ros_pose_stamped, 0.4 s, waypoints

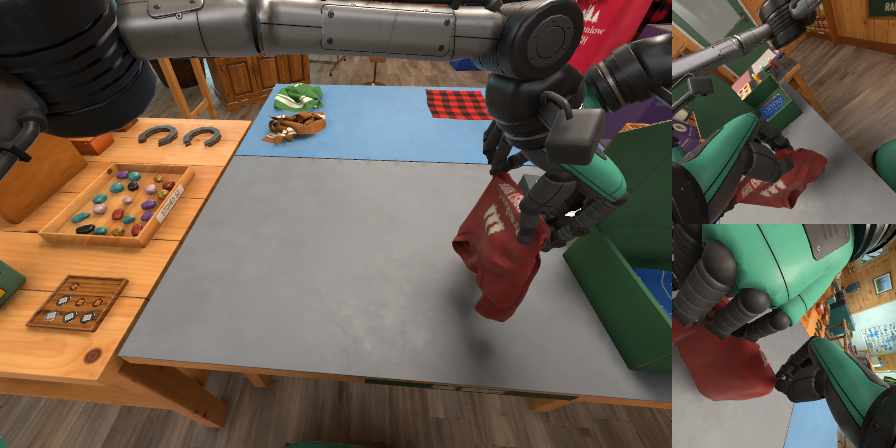R 522 -209 245, 31 2 -95, -6 100 0, 0, tips 14 40 124, 18 52 126, 4 43 124, -13 47 122, -28 49 109. L 375 -210 249, -1 0 -100, 9 100 0, 5, tips 13 -35 125, 21 -54 126, 4 -55 124, -13 -51 122, -28 -51 110. Base. Head 6 40. Camera 134 8 507, 68 7 -73, 10 -100 -1
right_pose: {position: {x: 0.5221, y: -0.2089, z: 0.2452}, orientation: {x: -0.029, y: 0.987, z: 0.005, w: 0.158}}
right_gripper: {position: 0.0000}
right_thumb: {thumb_x: 0.0140, thumb_y: 0.0396, thumb_z: 0.1245}
right_index: {index_x: 0.0183, index_y: 0.0520, index_z: 0.1259}
right_middle: {middle_x: 0.0037, middle_y: 0.0427, middle_z: 0.1235}
right_ring: {ring_x: -0.0127, ring_y: 0.0469, ring_z: 0.1218}
right_little: {little_x: -0.0280, little_y: 0.0489, little_z: 0.1094}
left_pose: {position: {x: 0.3747, y: -0.2104, z: 0.2487}, orientation: {x: -0.047, y: -0.999, z: -0.002, w: 0.004}}
left_gripper: {position: 0.0048}
left_thumb: {thumb_x: 0.0134, thumb_y: -0.0347, thumb_z: 0.1246}
left_index: {index_x: 0.0215, index_y: -0.0536, index_z: 0.1261}
left_middle: {middle_x: 0.0040, middle_y: -0.0555, middle_z: 0.1243}
left_ring: {ring_x: -0.0131, ring_y: -0.0505, ring_z: 0.1219}
left_little: {little_x: -0.0276, little_y: -0.0506, little_z: 0.1097}
base: {forward: 0.0000, left: 0.0000, turn_left: 0.000}
head: {pan: 0.097, tilt: 0.701}

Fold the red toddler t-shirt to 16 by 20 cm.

right_pose: {position: {x: 0.5238, y: -0.2011, z: 0.1959}, orientation: {x: -0.028, y: 0.989, z: -0.002, w: 0.143}}
right_thumb: {thumb_x: 0.0174, thumb_y: 0.0645, thumb_z: 0.1136}
right_index: {index_x: 0.0196, index_y: 0.0354, index_z: 0.1190}
right_middle: {middle_x: 0.0047, middle_y: 0.0398, middle_z: 0.1217}
right_ring: {ring_x: -0.0127, ring_y: 0.0474, ring_z: 0.1218}
right_little: {little_x: -0.0271, little_y: 0.0496, little_z: 0.1093}
left_pose: {position: {x: 0.3755, y: -0.2024, z: 0.1992}, orientation: {x: -0.045, y: -0.999, z: 0.005, w: 0.001}}
left_gripper: {position: 0.0000}
left_thumb: {thumb_x: 0.0181, thumb_y: -0.0603, thumb_z: 0.1143}
left_index: {index_x: 0.0195, index_y: -0.0392, index_z: 0.1194}
left_middle: {middle_x: 0.0042, middle_y: -0.0515, middle_z: 0.1225}
left_ring: {ring_x: -0.0122, ring_y: -0.0465, ring_z: 0.1200}
left_little: {little_x: -0.0275, little_y: -0.0505, little_z: 0.1097}
base: {forward: 0.0000, left: 0.0001, turn_left: 0.000}
